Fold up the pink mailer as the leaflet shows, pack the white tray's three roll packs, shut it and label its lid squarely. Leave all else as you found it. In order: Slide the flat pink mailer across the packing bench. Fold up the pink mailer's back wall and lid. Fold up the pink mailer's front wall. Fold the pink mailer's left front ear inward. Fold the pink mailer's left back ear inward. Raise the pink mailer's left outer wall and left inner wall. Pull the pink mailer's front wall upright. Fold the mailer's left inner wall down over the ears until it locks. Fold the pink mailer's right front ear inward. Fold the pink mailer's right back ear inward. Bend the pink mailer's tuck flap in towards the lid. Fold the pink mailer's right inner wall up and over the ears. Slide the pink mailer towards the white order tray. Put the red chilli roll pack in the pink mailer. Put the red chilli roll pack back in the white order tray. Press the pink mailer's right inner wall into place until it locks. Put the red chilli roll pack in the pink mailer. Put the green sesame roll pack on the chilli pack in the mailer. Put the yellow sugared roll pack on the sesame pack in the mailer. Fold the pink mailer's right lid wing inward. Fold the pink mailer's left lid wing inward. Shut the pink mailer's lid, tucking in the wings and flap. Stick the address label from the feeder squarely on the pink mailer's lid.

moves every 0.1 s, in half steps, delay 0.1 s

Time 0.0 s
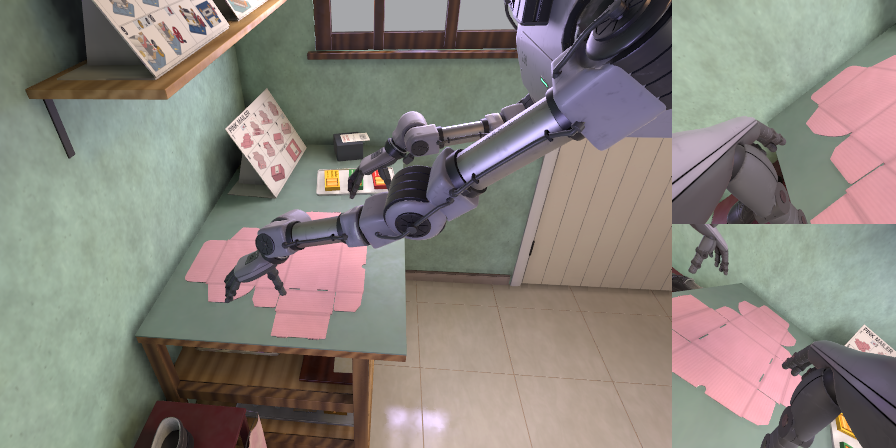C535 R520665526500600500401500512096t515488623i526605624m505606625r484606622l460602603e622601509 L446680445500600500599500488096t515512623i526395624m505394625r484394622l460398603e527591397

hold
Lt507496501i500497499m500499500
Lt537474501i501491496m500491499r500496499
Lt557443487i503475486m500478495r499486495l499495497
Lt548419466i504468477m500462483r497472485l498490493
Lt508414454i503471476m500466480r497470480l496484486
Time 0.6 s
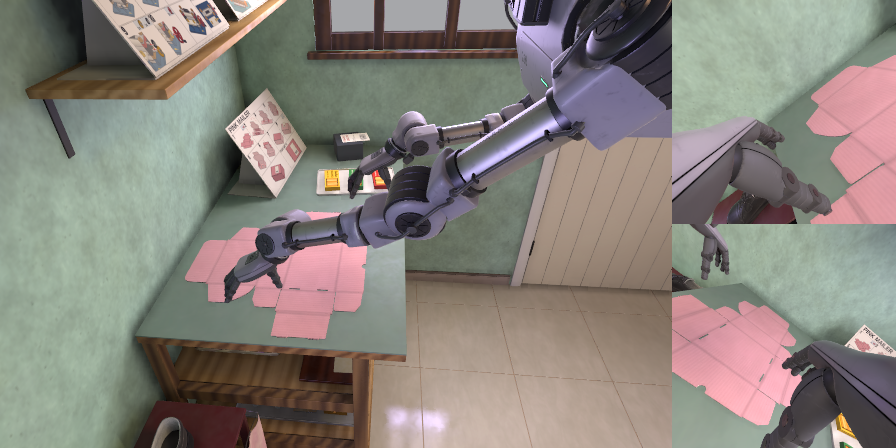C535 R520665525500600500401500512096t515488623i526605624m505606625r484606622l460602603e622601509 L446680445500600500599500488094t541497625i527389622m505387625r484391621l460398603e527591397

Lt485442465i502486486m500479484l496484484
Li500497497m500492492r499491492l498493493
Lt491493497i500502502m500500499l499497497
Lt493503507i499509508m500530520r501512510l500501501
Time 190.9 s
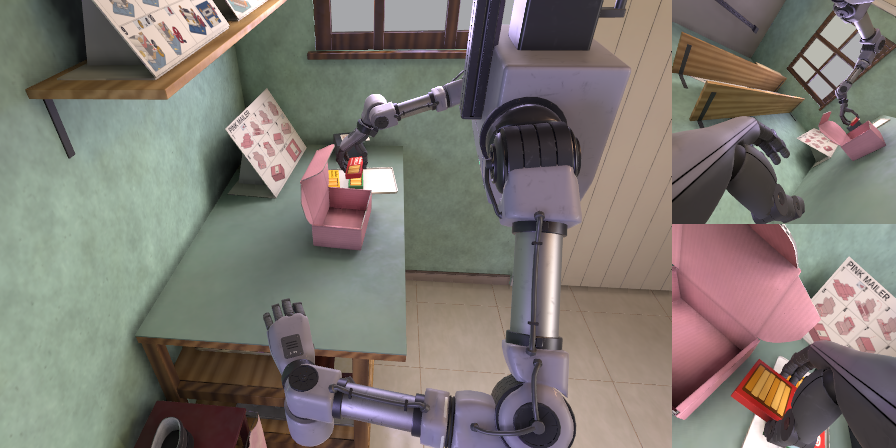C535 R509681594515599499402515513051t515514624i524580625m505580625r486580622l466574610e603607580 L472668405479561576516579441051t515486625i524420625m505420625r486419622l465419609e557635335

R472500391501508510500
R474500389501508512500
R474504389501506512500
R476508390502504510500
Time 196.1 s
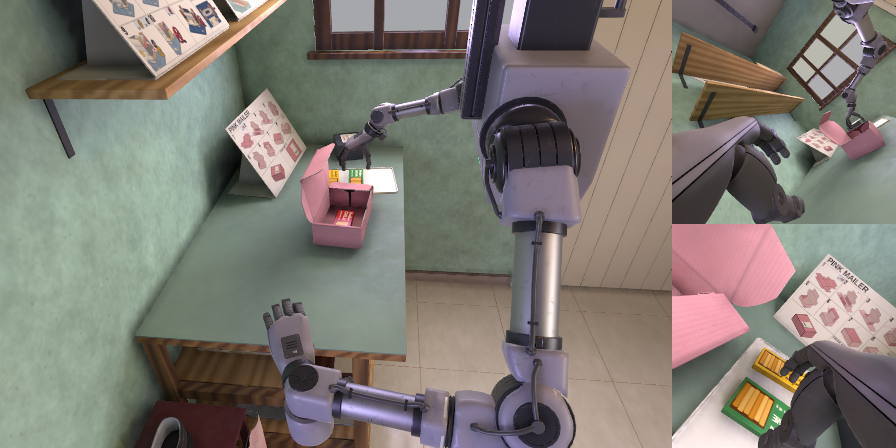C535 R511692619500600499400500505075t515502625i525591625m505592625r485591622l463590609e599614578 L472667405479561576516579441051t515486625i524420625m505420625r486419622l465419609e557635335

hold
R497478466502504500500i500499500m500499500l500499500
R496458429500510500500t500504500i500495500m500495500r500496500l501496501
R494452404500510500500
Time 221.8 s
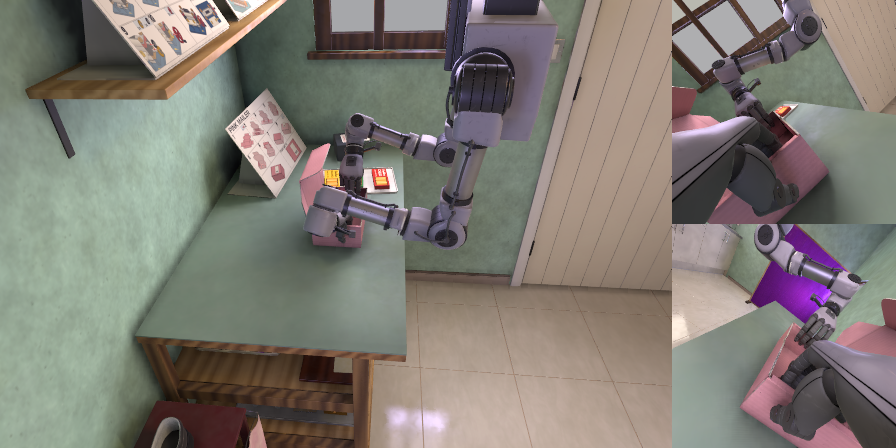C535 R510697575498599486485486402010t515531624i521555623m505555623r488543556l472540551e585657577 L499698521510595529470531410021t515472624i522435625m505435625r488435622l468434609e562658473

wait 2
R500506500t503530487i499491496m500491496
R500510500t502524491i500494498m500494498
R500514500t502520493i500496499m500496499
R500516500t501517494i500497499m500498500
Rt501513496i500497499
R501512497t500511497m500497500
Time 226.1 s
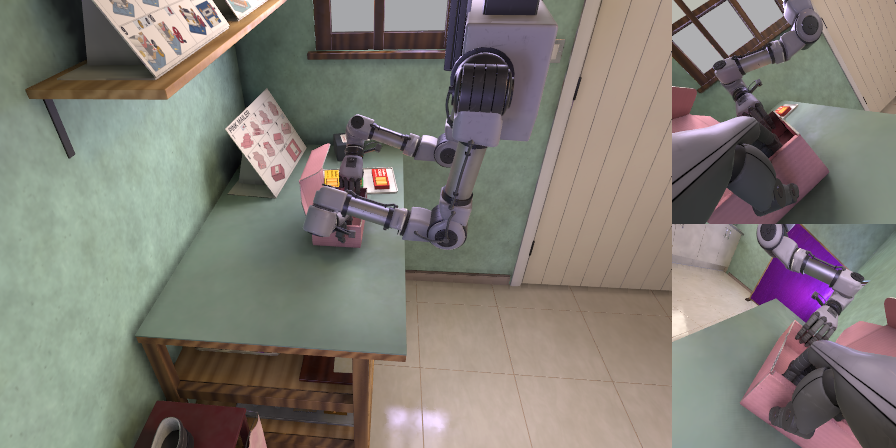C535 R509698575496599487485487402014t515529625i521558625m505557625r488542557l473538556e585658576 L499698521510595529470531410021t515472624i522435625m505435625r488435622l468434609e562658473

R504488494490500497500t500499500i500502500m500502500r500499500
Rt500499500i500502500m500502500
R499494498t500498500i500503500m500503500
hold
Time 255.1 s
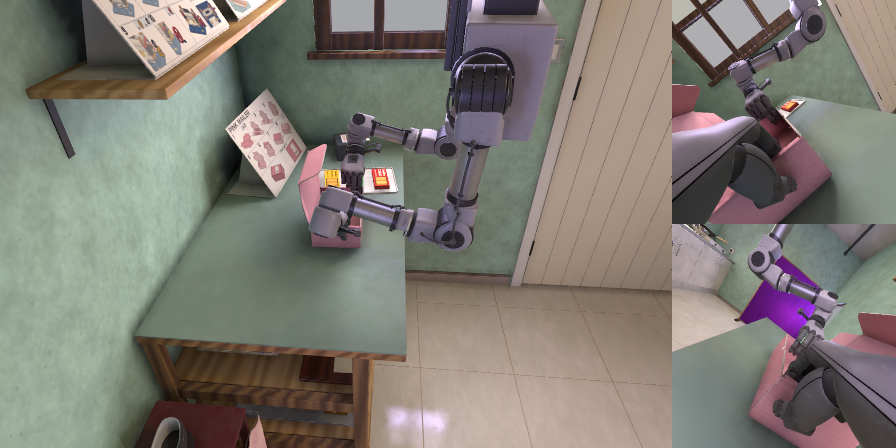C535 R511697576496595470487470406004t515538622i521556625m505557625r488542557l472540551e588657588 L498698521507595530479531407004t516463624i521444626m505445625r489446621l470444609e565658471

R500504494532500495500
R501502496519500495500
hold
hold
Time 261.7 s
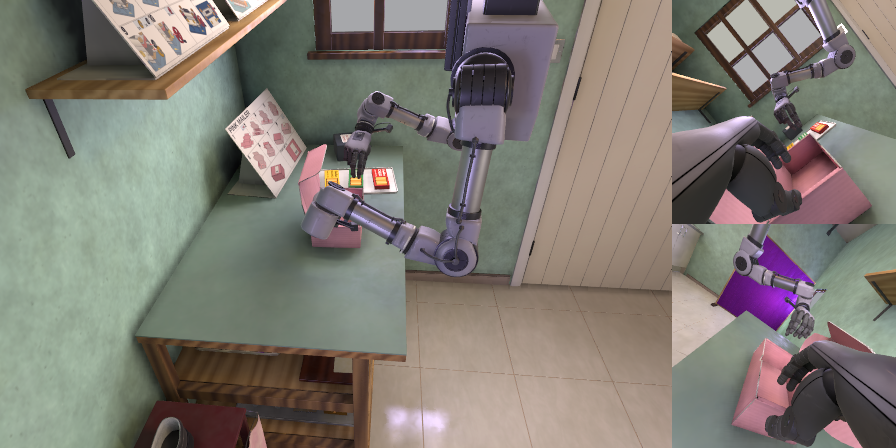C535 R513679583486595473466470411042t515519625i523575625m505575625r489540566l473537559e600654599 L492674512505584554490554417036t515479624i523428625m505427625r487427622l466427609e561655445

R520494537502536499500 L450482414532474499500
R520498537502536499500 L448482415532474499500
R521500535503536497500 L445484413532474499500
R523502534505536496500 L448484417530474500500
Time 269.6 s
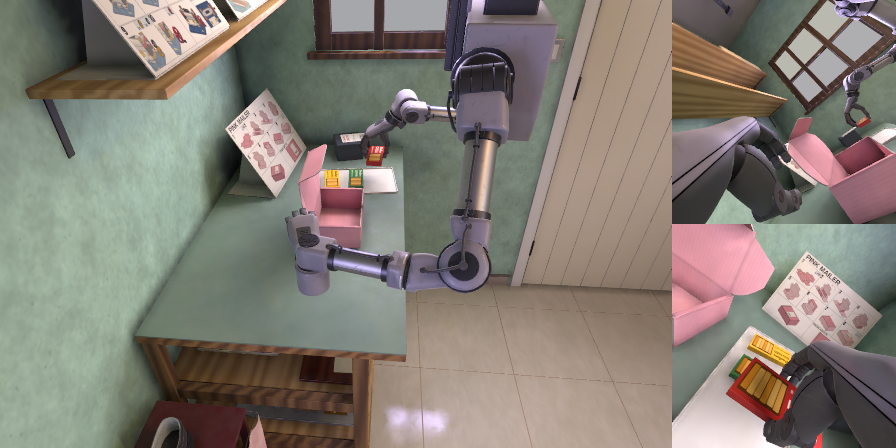C535 R529681624500600500402500520051t515514624i523580625m505580625r486580622l466575610e633641610 L475667487487562578510579439036t515479624i523428625m505427625r487427622l466427609e554635409

hold
hold
B500501501
B498508505
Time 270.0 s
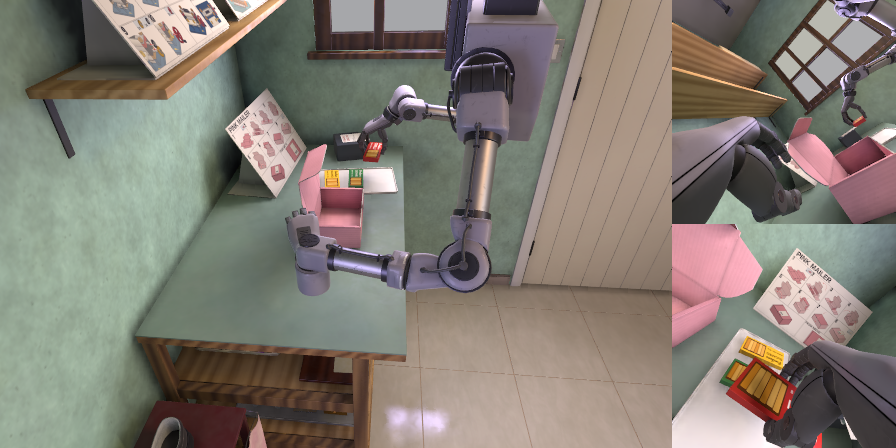C535 R528680625500600500403500524051t515514624i523580625m505580625r486580622l466575610e632642610 L475668487487562578510579439036t515479624i523428625m505427625r487427622l466427609e554635409

B496520512
B492535521
B489548529
B486557535
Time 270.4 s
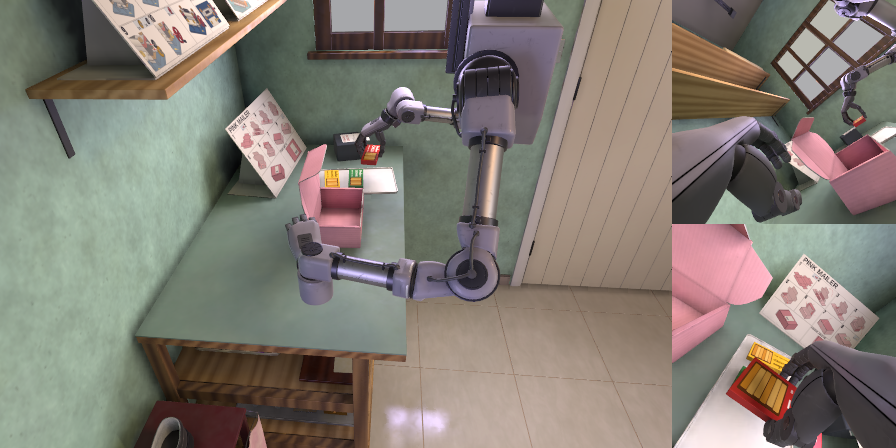C535 R524680616500600500402500520051t515514624i523580625m505580625r486580622l466575610e629642604 L476668476485562577512579440036t515479624i523428625m505427625r487427622l466427609e557635400

B485561538
B485561537
B487555533
B489547529
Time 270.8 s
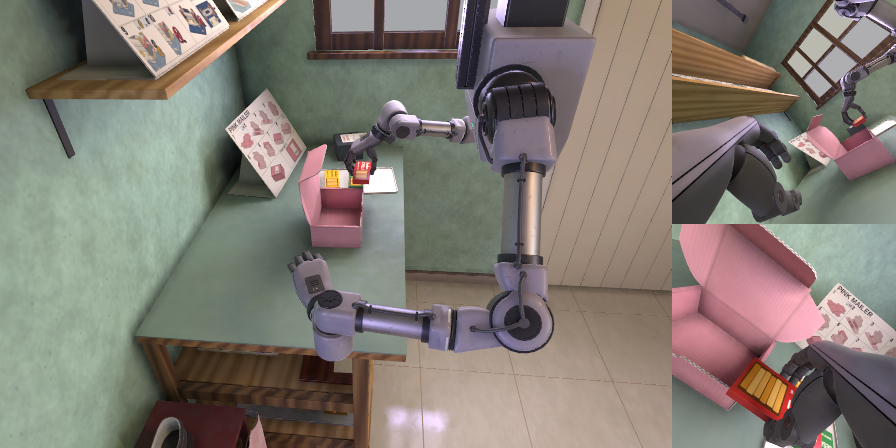C535 R514680583500600500401500510051t515514624i523580625m505580625r486580622l466575610e619642582 L480667438477562575518579441036t515479624i523428625m505427625r487427622l466427609e569635373

B492535522
B496520513
Rt500515498i500492499
hold
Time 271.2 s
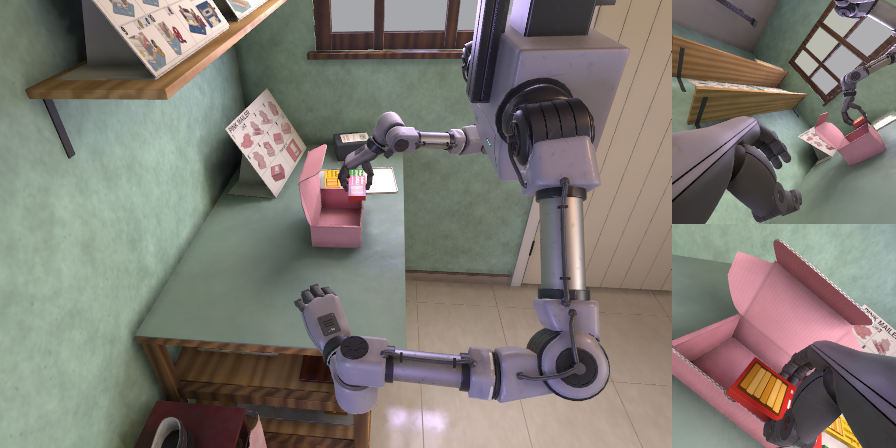C535 R510680561500600500400500504051t515514624i523580625m505580625r486580622l466575610e614643567 L485667415472562573522579442036t515479624i523428625m505427625r487427622l466427609e578635355

hold
hold
hold
hold
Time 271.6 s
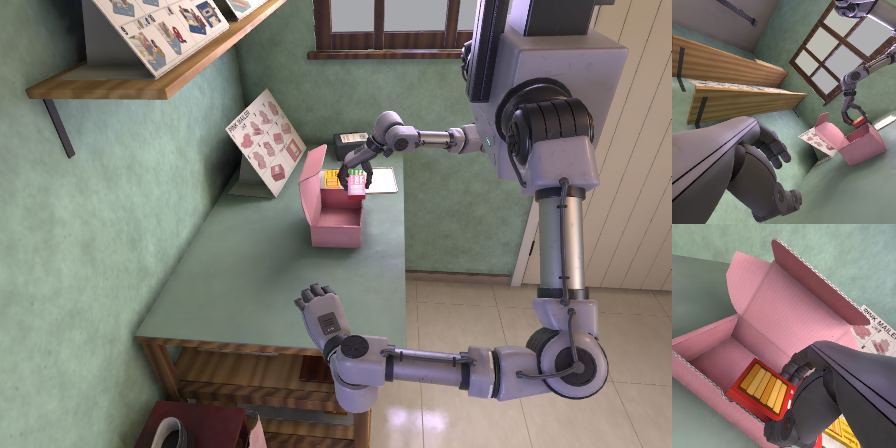C535 R510680562500600500400500504051t515514624i523580625m505580625r486581622l466575610e614642568 L485668416472562574522579443036t515479624i523428625m505427625r487427622l466427609e578635356

hold
R469504480500504500500
R440508460500508500500
R421516443500508502500
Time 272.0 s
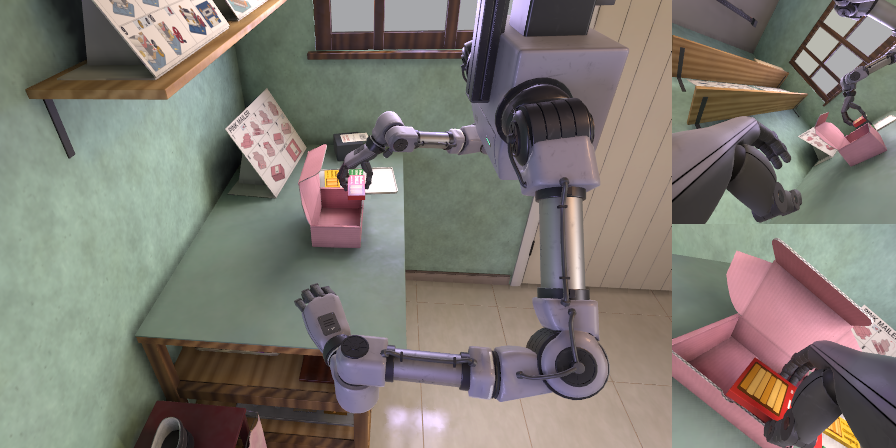C535 R508680562500600500400500505051t515514624i523580625m505580625r486581622l466575610e612645564 L485668417472562574522579443036t515479624i523428625m505427625r487427622l466427609e577635356

R429528446500508500500
R456552460
R480576473
R496590488
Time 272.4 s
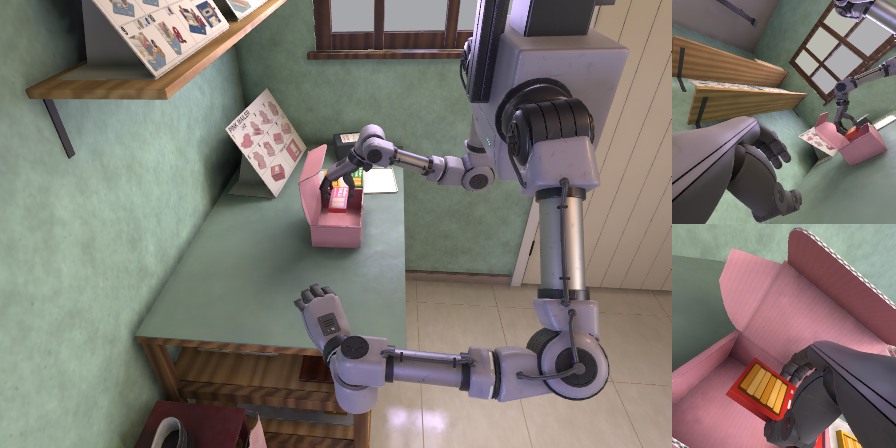C535 R494686551500600499400500510051t515514624i523580625m505580625r486581622l466575610e596657536 L485667416472562574522579443036t515479624i523428625m505427625r487427622l466427609e578635356

R501588496
R500564500
R500536502
R500516502
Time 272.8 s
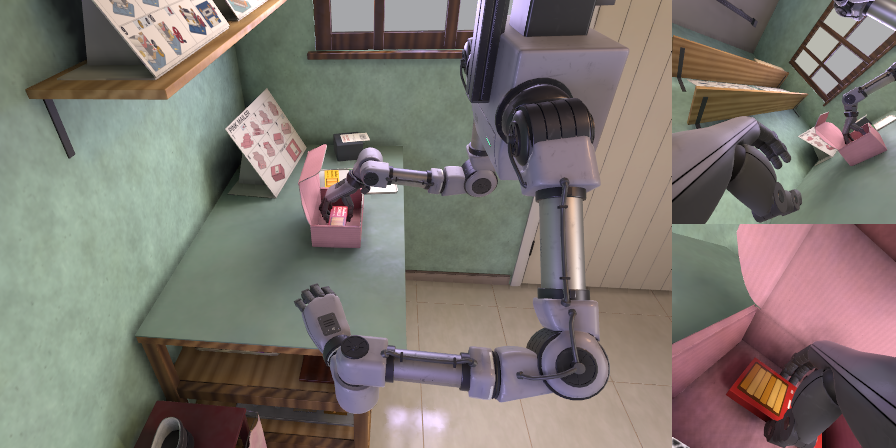C535 R494703549501600500400501510051t515514624i523580625m505580625r486581622l466575610e596658531 L485668416472562574522579443036t515479624i523428625m505427625r487427622l466427609e578635356

R502510502
R502506500
hold
hold
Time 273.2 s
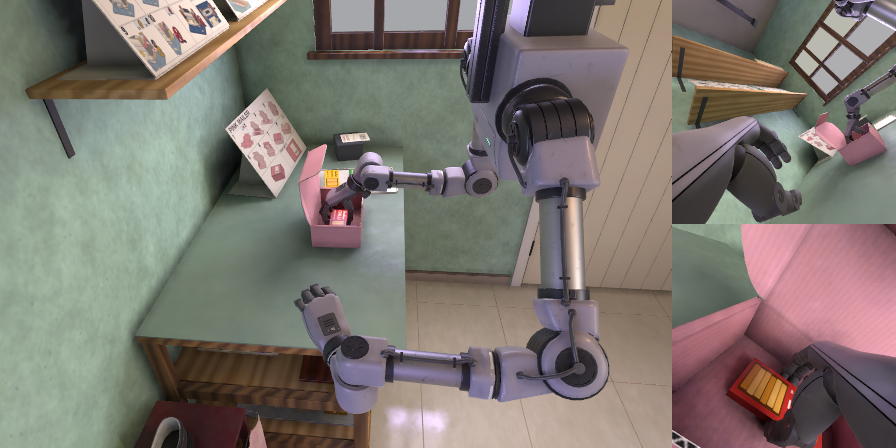C535 R494706550500600500400500510051t515514624i523580625m505580625r486581622l466575610e597658531 L485668416472562574522579443036t515479624i523428625m505427625r487427622l466427609e578635356

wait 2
Rt501511499i500494500m500496500r500499500
Rt500504500i500498500m500499500
Rt500499500i500501500m500501500r500501500
Rl500501500
Ri500501500m500501500r500501500l500502500
Rt500499500i500501500m500501500r500501500
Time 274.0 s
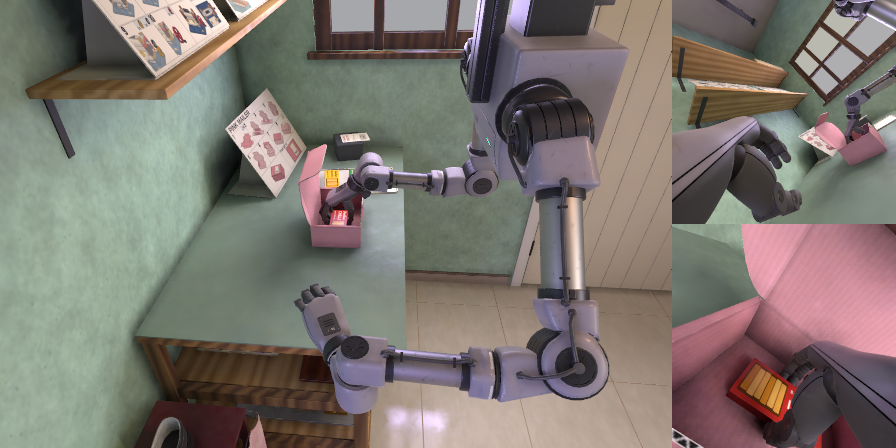C535 R494706550500600500400500510055t515512624i524581625m505582626r486582622l466576610e597658531 L485667416472562574522579443036t515479624i523428625m505427625r487427622l466427609e578635356

Rt500497500i500503500m500503500r500503500l499503500
Rt500493500i500505500m500505500r499506500l499505500
Rt500495500r500504500l499506500
Rt500498500i500502500m500502500
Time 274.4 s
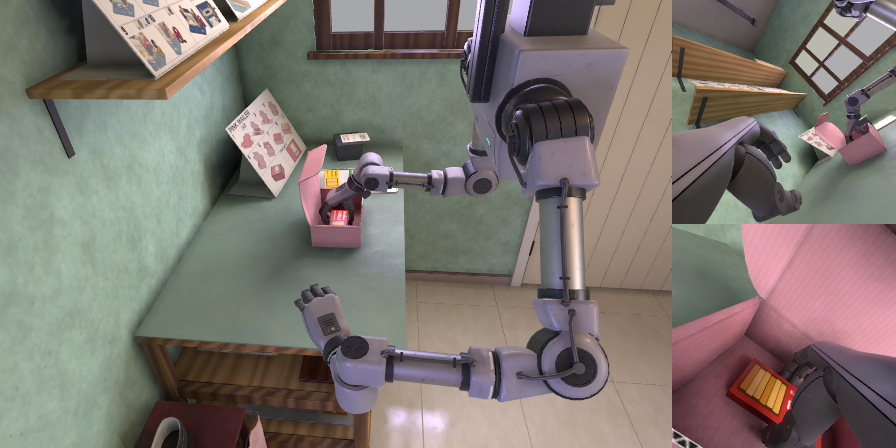C535 R494706550500600500400500510063t515508624i524586626m505586626r486586622l465581610e597658531 L485667416472562574522579443036t515479624i523428625m505427625r487427622l466427609e578635356

R500492500t500499500i500501500m500501500r500501500l499506500
R500456500t500496500i500504500m500504500r500504500l498507499
R499416506t500495500i500505500m500505500r500505500l499506499
R502398526
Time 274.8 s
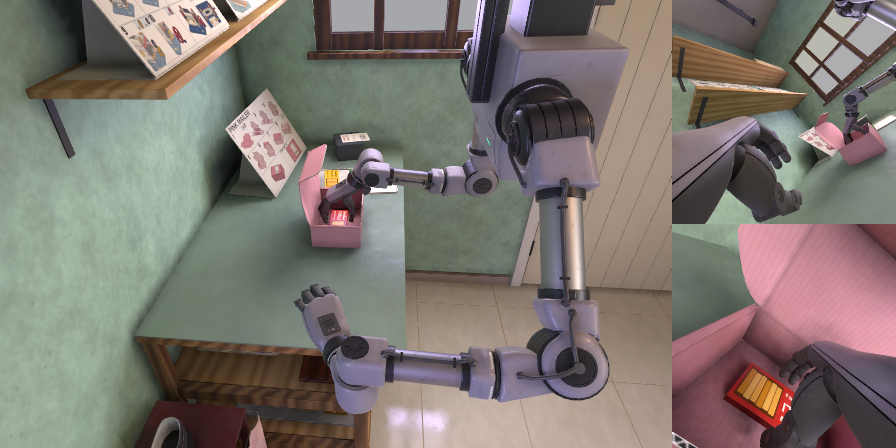C535 R494700549500600500401500510070t515504624i524589626m505589626r485589622l463589609e597658531 L485667416472562574522579443036t515479624i523428625m505427625r487427622l466427609e578635356

R505408550
R509436577
R513460599
R516482609500498500500
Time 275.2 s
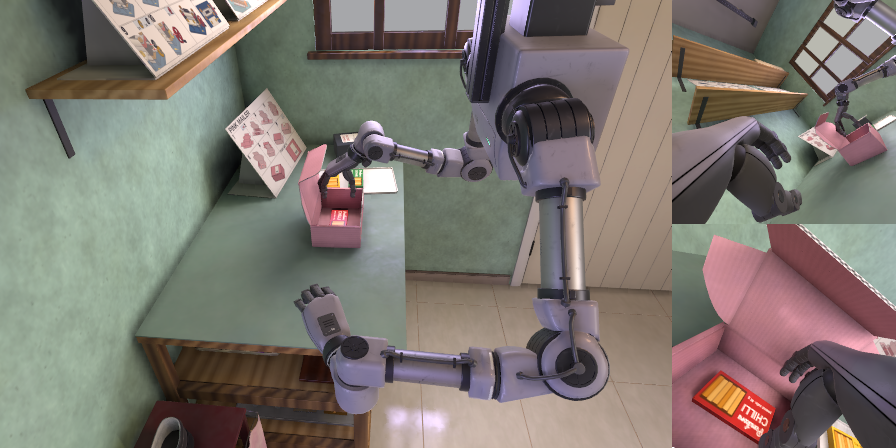C535 R495684561500600500400500510075t515502624i525591626m505592626r485592622l463591608e597655548 L485667416472562574522579443036t515479624i523428625m505427625r487427622l466427609e578635356

R518492610
R520500610500498500500
R522504610500498500500
R525512612500496500500
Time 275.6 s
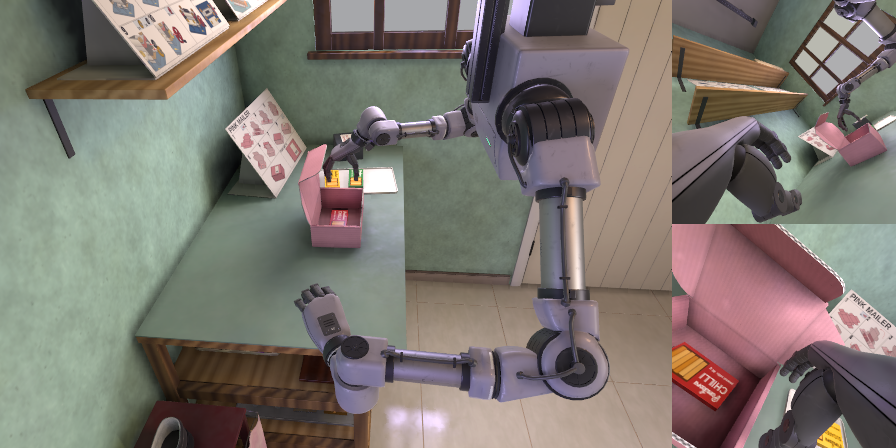C535 R499682584500600500400500508075t515502624i525591626m505592626r485592622l463591608e604635582 L485667416472562574522579443036t515479624i523428625m505427625r487427622l466427609e578635356

R530518609
R536526604500498500500
R539532599500498502500
R541536599500498502500
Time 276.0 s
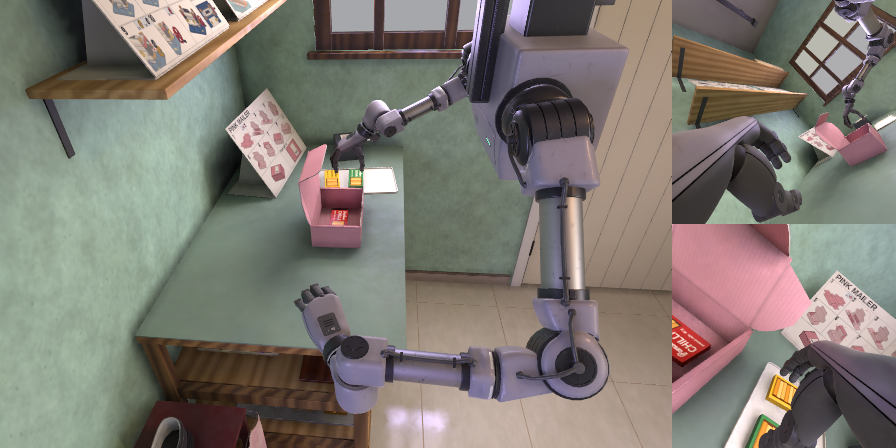C535 R505686606500600500400500506075t515502624i525591626m505592626r485592622l463591608e606610601 L485667416472562574522579443036t515479624i523428625m505427625r487427622l466427609e578635356

R540534589500496500500
R527522557
R509510523
hold
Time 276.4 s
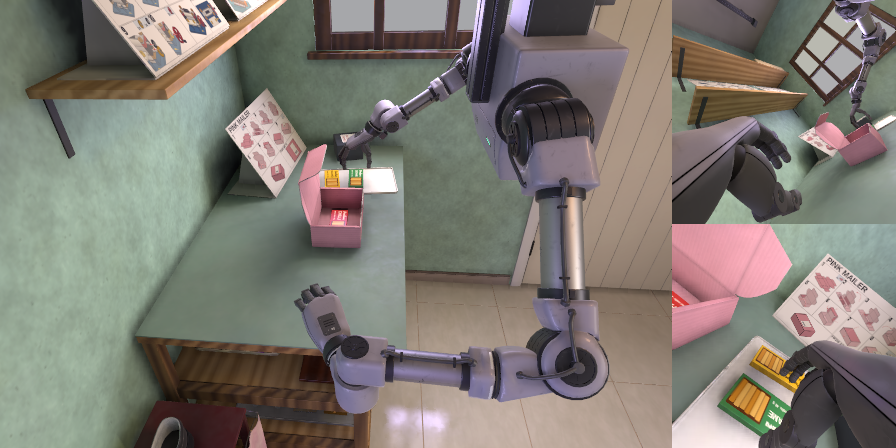C535 R512692621500600499400500504075t515502624i525591626m505592626r485592622l463591608e604601605 L485668416472562574522579443036t515479624i523428625m505427625r487427622l466427609e578635356

hold
R500520500
R500544500
R499558496
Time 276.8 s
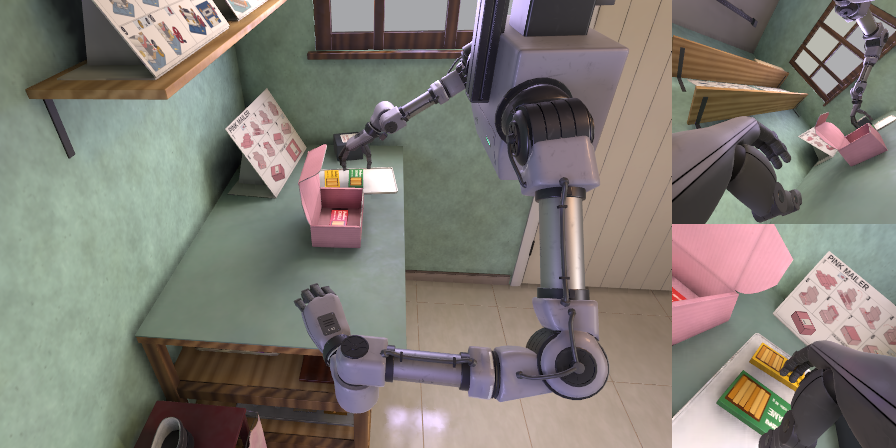C535 R512695621500600500400500504075t515502624i525591626m505592626r485592622l463591608e605604604 L485668416472562574522579443036t515479624i523428625m505427625r487427622l466427609e578635356

R498556498
R498540500
R500526500
hold
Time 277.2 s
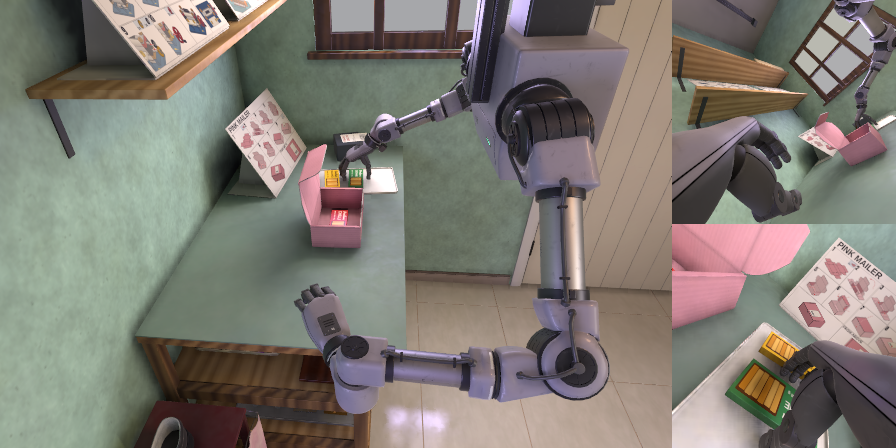C535 R512704621500600499400500504075t515502624i525591626m505592626r485592622l463591608e604619596 L485667416472562574522579443036t515479624i523428625m505427625r487427622l466427609e578635355

hold
hold
Rt500502500i500499500m500498500r500498500l501495501
Rt500505500i500496500m500495500r500495500l502492501
Rt500508500i499492500m500492500r501492500l502490501
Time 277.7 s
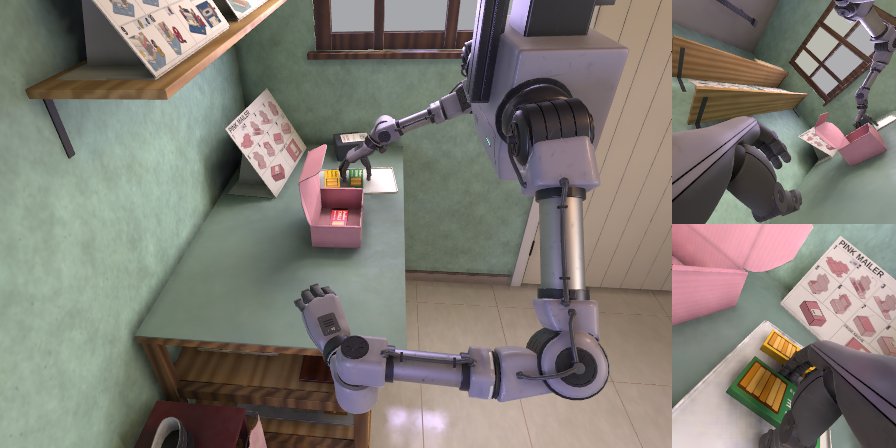C535 R512705621500600500400500504074t515502624i525591626m505591626r485591622l463589609e604621595 L485668416472562574522579443036t515479624i523428625m505427625r487427622l466427609e578635356

Rt500510500i499490500m500490500r501490500l502491500
Rt500511500i499490500m500489500r501489500l502491500
Rt500511500i499490500m500489500r501489500l501497500
Rt501500500i500500499m500500499r500499500l500499500
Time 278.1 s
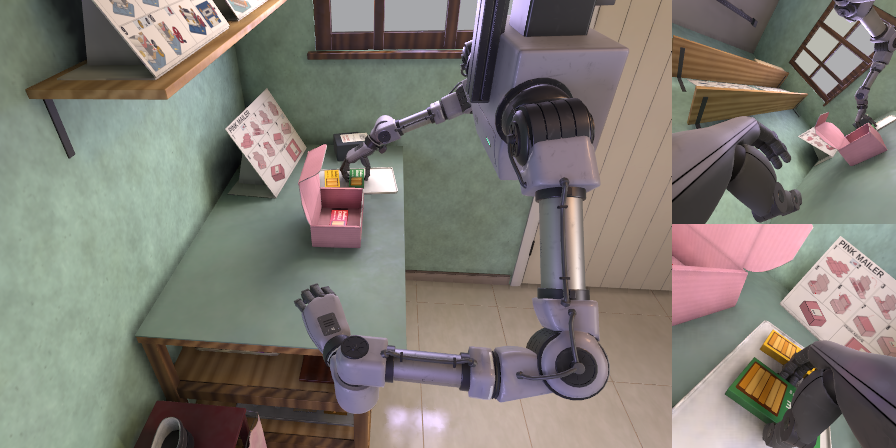C535 R512705621500600500400500504054t515512625i524581626m505580626r486580622l466576610e604621595 L485667416472562574522579443036t515479624i523428625m505427625r487427622l466427609e578635356

Rt501506499i500499499m500501499r500499500
Rt501513498i500497499m500500499
Rt500515499i500494500m500497500
hold
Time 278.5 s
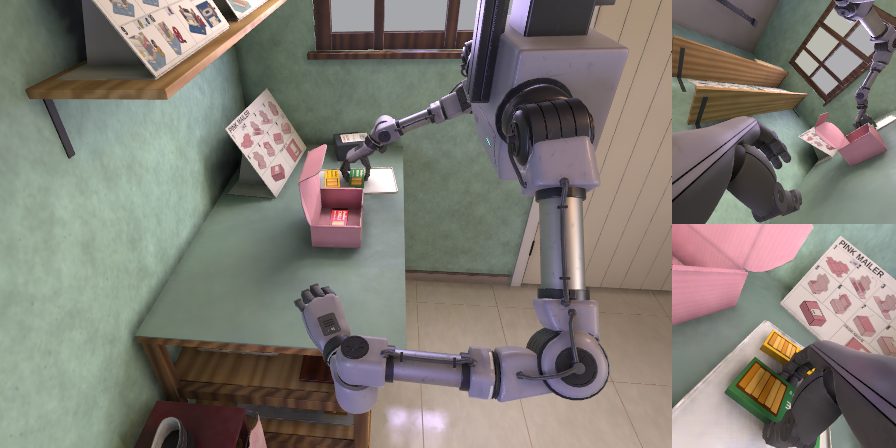C535 R512705621500600500400500504052t515513624i523580625m505580625r486579622l466575610e604621595 L485668416472562574522579443036t515479624i523428625m505427625r487427622l466427609e578635356

Rt500515498i499491499m500494499l500498500
hold
Rm500494499
hold
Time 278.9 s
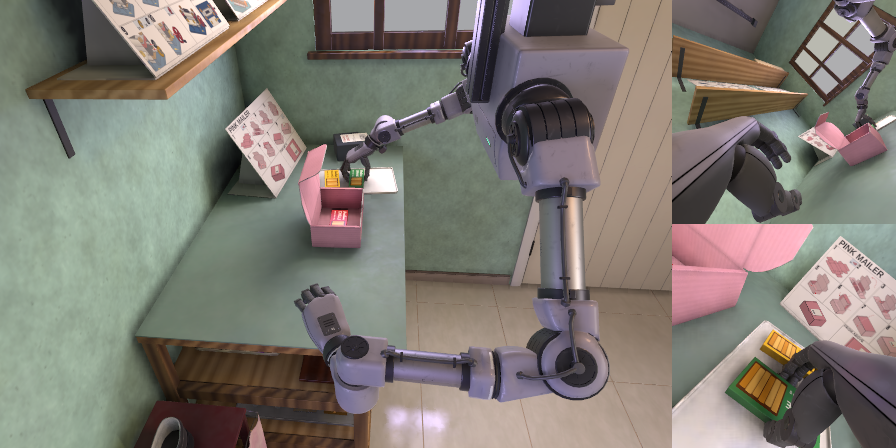C535 R512705621500600500400500504051t515514624i523580625m505580625r486579622l466574610e604621595 L485667416472562574522579443036t515479624i523428625m505427625r487427622l466427609e578635356

hold
hold
R500500502
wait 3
R495456497501500494500
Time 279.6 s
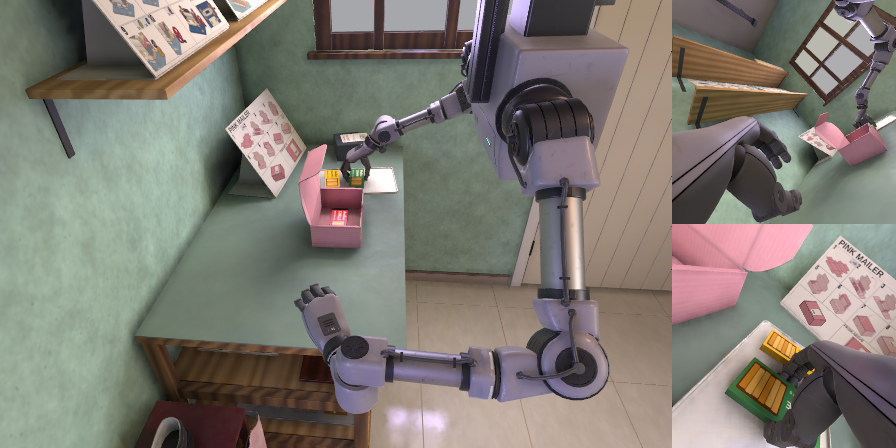C535 R512705621500600500400500504051t515513624i523579625m505579625r486579622l466573610e604621595 L485667416472562574522579443036t515479624i523428625m505427625r487427622l466427609e578635356

R486416488500502486500
R472398472500502486500
R460414451499504490500
R458432423
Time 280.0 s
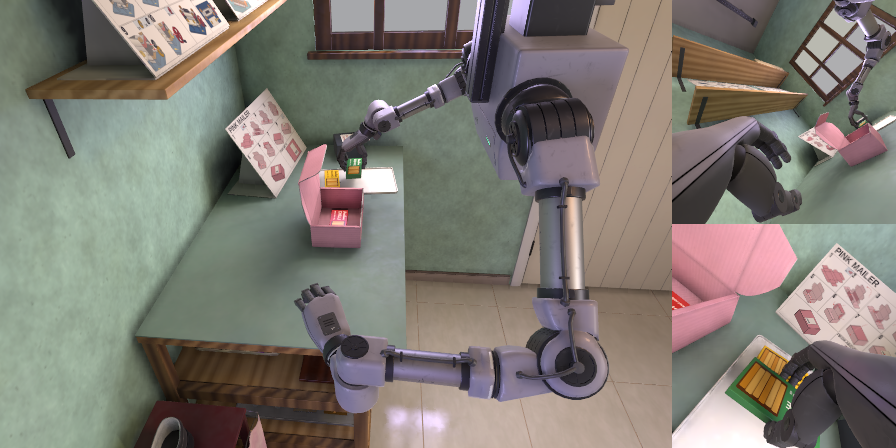C535 R509692619507600500400507505051t515513624i523579625m505579625r486579622l466573610e603609602 L485668416472561574522579443036t515479624i523428625m505427625r487427622l466427609e578635356

R462452411498504498500
R469470399498502502500
R474482395501502504500
R480490392501502504500
